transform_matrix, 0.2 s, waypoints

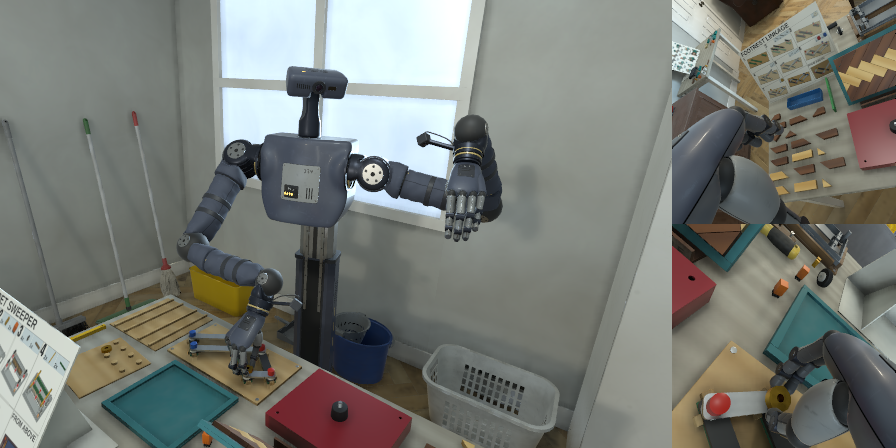R 489 9 49, 0 0 -100, 97 -24 0, 19, tips 14 29 124, 24 62 126, 6 64 125, -10 42 56, -22 42 51. L 408 454 470, 0 0 -100, -100 0 0, 96, tips 15 12 123, 21 -106 124, 4 -106 125, -13 -107 122, -28 -104 102. Base. Camera 1260 415 718, -92 -24 -30, -27 96 6
right matrix: 0.239 0.971 0.000 0.489 0.971 -0.239 0.003 0.009 0.003 0.000 -1.000 0.049; gripper: 0.019; thumb: 0.014 0.029 0.124; index: 0.024 0.062 0.126; middle: 0.006 0.064 0.125; ring: -0.010 0.042 0.056; little: -0.022 0.042 0.051
left matrix: 0.000 -1.000 0.000 0.408 -1.000 0.000 0.000 0.454 0.000 0.000 -1.000 0.470; gripper: 0.096; thumb: 0.015 0.012 0.123; index: 0.021 -0.106 0.124; middle: 0.004 -0.106 0.125; ring: -0.013 -0.107 0.122; little: -0.028 -0.104 0.102
base: 0.000 0.000 0.000

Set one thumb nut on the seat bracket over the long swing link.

right matrix: 0.300 0.954 0.000 0.490 0.954 -0.300 -0.006 0.009 -0.005 0.002 -1.000 0.048; gripper: 0.004; thumb: 0.017 0.041 0.121; index: 0.023 0.056 0.123; middle: 0.006 0.060 0.123; ring: -0.010 0.043 0.056; little: -0.021 0.041 0.051
